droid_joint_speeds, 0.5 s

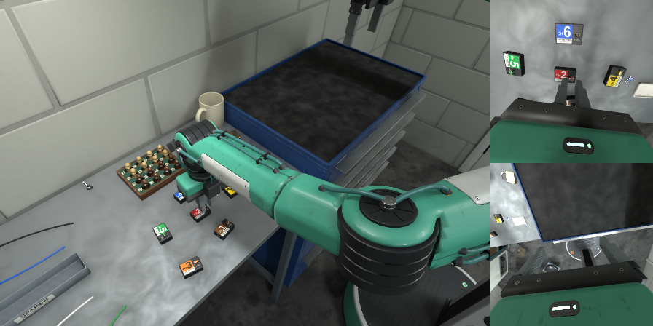R joints 101 1 -76 75 -83 106 -103, 569 109 1242, 0 0 -100, 0 -100 0, 110. L joints 82 64 -96 70 91 -77 -2, 622 592 939, -1 1 -100, -12 -99 0, 16. Torso joints 708. Camera 260 849 1545, 47 -51 -72, -72 -70 3

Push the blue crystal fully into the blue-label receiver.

[0.00, 0.00, 0.00, 0.00, 0.00, 0.00, 0.00, 0.00, 0.04, -0.10, -0.02, 0.44, -0.12, 0.00, -0.03, 0.86, 0.002]
